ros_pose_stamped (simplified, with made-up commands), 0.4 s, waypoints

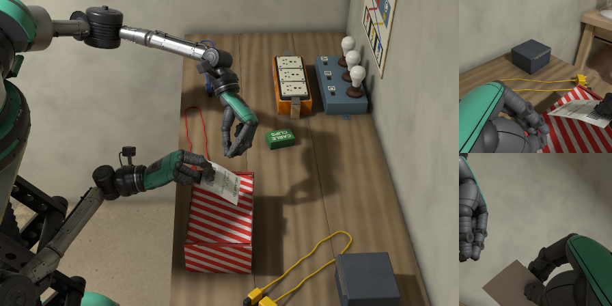R 499 -4 185, 90 -6 -43, 43 -3 90, 0, tips 16 44 123, 24 56 123, 9 52 124, -10 43 56, -22 42 51. L 551 87 178, -30 -54 -79, -87 50 0, 0, tips 15 -41 124, 23 -50 125, 7 -50 125, -10 -41 61, -21 -40 55. Base. Camera 520 -1039 1155, 2 75 -66, 100 -3 0
right_pose: {position: {x: 0.4989, y: -0.0039, z: 0.1845}, orientation: {x: 0.617, y: 0.578, z: 0.365, w: 0.391}}
right_gripper: {position: 0.0000}
right_thumb: {thumb_x: 0.0160, thumb_y: 0.0435, thumb_z: 0.1234}
right_index: {index_x: 0.0235, index_y: 0.0560, index_z: 0.1234}
right_middle: {middle_x: 0.0087, middle_y: 0.0522, middle_z: 0.1242}
right_ring: {ring_x: -0.0104, ring_y: 0.0432, ring_z: 0.0557}
right_little: {little_x: -0.0220, little_y: 0.0417, little_z: 0.0509}
left_pose: {position: {x: 0.5506, y: 0.0872, z: 0.1782}, orientation: {x: 0.473, y: -0.818, z: 0.166, w: 0.282}}
left_gripper: {position: 0.0000}
left_thumb: {thumb_x: 0.0151, thumb_y: -0.0413, thumb_z: 0.1244}
left_index: {index_x: 0.0234, index_y: -0.0504, index_z: 0.1255}
left_middle: {middle_x: 0.0066, middle_y: -0.0501, middle_z: 0.1252}
left_ring: {ring_x: -0.0098, ring_y: -0.0410, ring_z: 0.0614}
left_little: {little_x: -0.0212, little_y: -0.0402, little_z: 0.0555}
base: {forward: 0.0000, left: 0.0000, turn_left: 0.000}

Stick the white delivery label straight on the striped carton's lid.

right_pose: {position: {x: 0.5005, y: -0.0047, z: 0.1681}, orientation: {x: 0.580, y: 0.613, z: 0.343, w: 0.412}}
right_thumb: {thumb_x: 0.0155, thumb_y: 0.0570, thumb_z: 0.1174}
right_index: {index_x: 0.0222, index_y: 0.0496, index_z: 0.1207}
right_middle: {middle_x: 0.0050, middle_y: 0.0403, middle_z: 0.1169}
right_ring: {ring_x: -0.0106, ring_y: 0.0435, ring_z: 0.0555}
right_little: {little_x: -0.0216, little_y: 0.0417, little_z: 0.0509}
left_pose: {position: {x: 0.5489, y: 0.0849, z: 0.1745}, orientation: {x: 0.473, y: -0.818, z: 0.166, w: 0.282}}
left_thumb: {thumb_x: 0.0153, thumb_y: -0.0446, thumb_z: 0.1235}
left_index: {index_x: 0.0228, index_y: -0.0483, index_z: 0.1247}
left_middle: {middle_x: 0.0063, middle_y: -0.0477, middle_z: 0.1240}
left_ring: {ring_x: -0.0100, ring_y: -0.0407, ring_z: 0.0620}
left_little: {little_x: -0.0207, little_y: -0.0394, little_z: 0.0561}
base: {forward: -0.0001, left: 0.0000, turn_left: 0.000}
